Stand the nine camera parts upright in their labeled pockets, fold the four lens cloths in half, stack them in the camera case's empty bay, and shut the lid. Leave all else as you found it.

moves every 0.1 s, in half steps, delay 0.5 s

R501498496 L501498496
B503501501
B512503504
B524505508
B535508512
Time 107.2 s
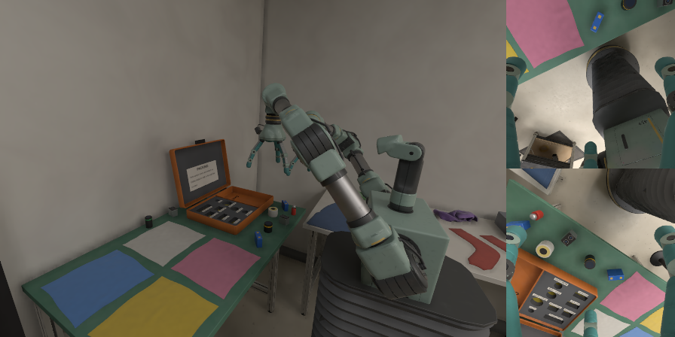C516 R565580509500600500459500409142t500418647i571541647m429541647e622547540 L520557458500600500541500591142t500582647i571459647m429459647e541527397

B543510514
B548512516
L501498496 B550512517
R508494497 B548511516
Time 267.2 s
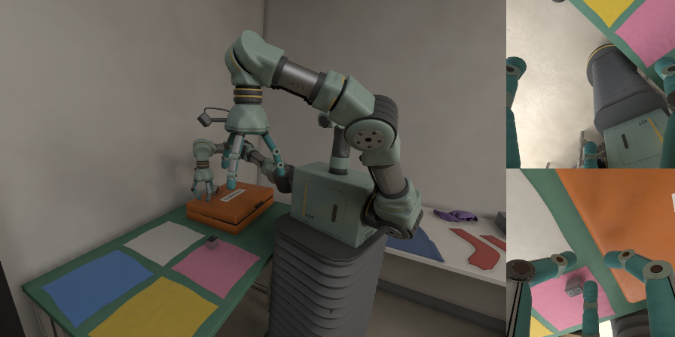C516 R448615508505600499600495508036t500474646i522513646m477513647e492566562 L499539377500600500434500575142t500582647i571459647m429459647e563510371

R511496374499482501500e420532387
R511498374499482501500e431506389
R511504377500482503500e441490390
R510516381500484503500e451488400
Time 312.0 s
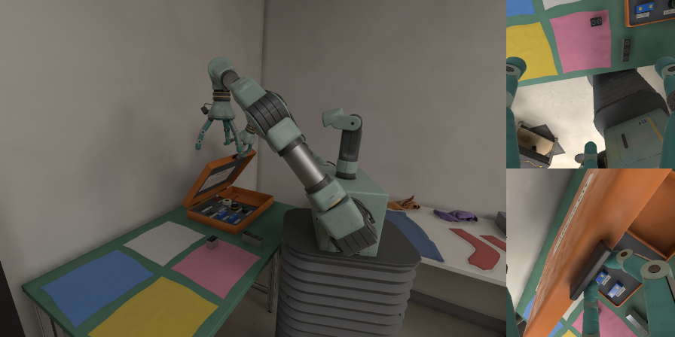C516 R484572557460589522578545457083t500400638i521511647m479513647e562551574 L475539453500600500516500599142t500582647i571459647m429459647e512509399

Ri500499499m499499500
Ri501499500m499498500
hold
Ri501499500m499497500
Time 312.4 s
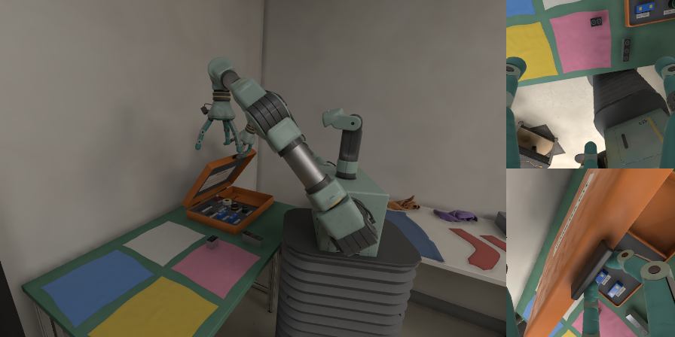C516 R484572557460589522578545457084t500400638i521513647m479513647e562551574 L475539452500600500516500599142t500582647i571459647m429459647e512509399

Ri501498500
Rt500526509i500499500m501500500
R499494499t500530509
R494492500
R492490503t500517501m500499500
R489488503499500499500t500519500m500499500
R487486505t500520500
R483484506t500516500
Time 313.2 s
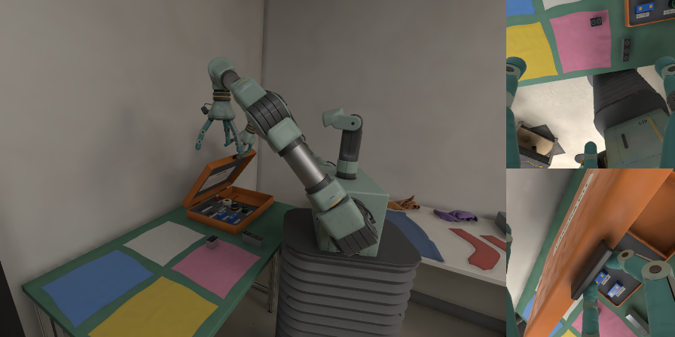C516 R484572557460589522578545457074t500414644i521513647m479513647e562551574 L475539452500600500516500599142t500582647i571459647m429459647e512509399

R481482509500500497500t500512500
R476480511498500496500t500512500
R472478512497500494500t500512500
R469478515497500494500t500513500
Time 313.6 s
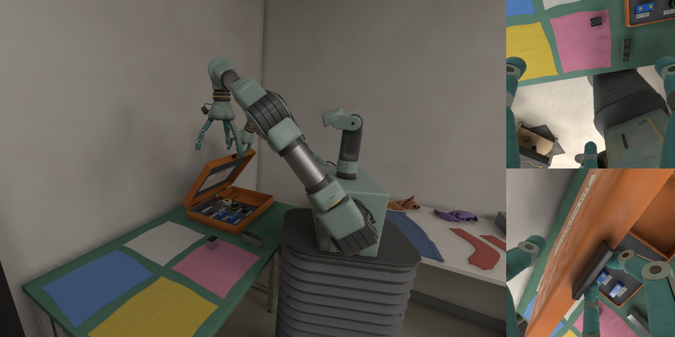C516 R482571558461590521579545457056t500442647i521513647m479513647e561551573 L475539452500600500516500599142t500582647i571459647m429459647e512509399

R467476515498500496500t500513500
R465478517498500496500t500502499i497497499m503497499
R465478517498500496500t500507497i489493495m511493495
R467480515498500496500t500512495i479487490m521487490
